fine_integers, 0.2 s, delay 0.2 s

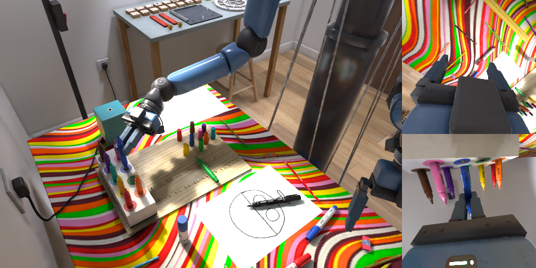R 606 -322 141, 93 22 -29, -23 97 0, 14. L 507 281 249, 34 9 -94, 26 -97 0, 94. Base. Camera 905 205 711, -57 -47 -67, -64 77 0
60635,-32214,14111,-2128,18553,1576,1447,50722,28117,24921,-30221,-4013,-5421,9400,0,0,0

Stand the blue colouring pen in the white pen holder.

60712,-32286,13186,-2139,18564,1584,48,50743,28141,24923,-30220,-4014,-5420,9400,-8,9,3
